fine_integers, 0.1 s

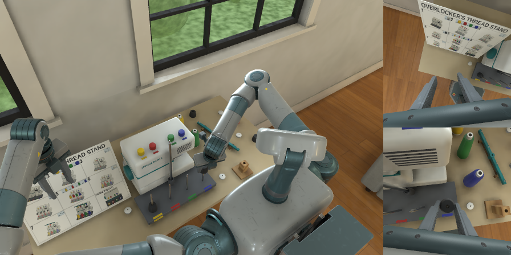R 444 -72 135, 30 -8 -95, -26 -97 0, 41. L 483 480 403, 0 0 -100, 41 -91 0, 58. Base. Camera -146 424 1204, 56 -40 -72, -56 -83 3
44358,-7198,13539,30352,-3968,4839,4051,48324,47976,40313,-30701,-6646,-55,5762,0,0,0

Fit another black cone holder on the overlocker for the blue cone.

44343,-7271,8151,30362,-3968,4853,3090,48341,47946,40315,-30689,-6643,-54,5762,5,-1,2
